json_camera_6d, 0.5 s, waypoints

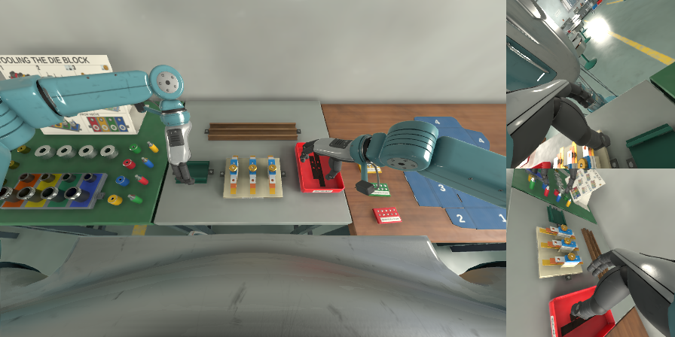R 187 -6 498, 0 47 88, -67 -65 35, 70, tips 15 4 124, 24 89 125, 6 89 126. L -191 -4 498, 0 47 88, -18 -87 46, 70, tips 15 -4 125, 24 -89 126, 6 -89 125. Base. Head 0 62. Camera 610, 0 -47 -88
{"right": {"position": [0.187, -0.006, 0.498], "rotation": [-0.741, 0.593, -0.315, -0.671, -0.654, 0.348], "gripper": 0.070, "thumb": [0.015, 0.004, 0.124], "index": [0.024, 0.089, 0.125], "middle": [0.006, 0.089, 0.126]}, "left": {"position": [-0.191, -0.004, 0.498], "rotation": [-0.984, 0.156, -0.088, -0.179, -0.869, 0.462], "gripper": 0.070, "thumb": [0.015, -0.004, 0.125], "index": [0.024, -0.089, 0.126], "middle": [0.006, -0.089, 0.125]}, "base": [0.000, 0.000, 0.000], "head": [-0.001, 1.080]}

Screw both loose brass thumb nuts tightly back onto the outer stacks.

{"done": true}
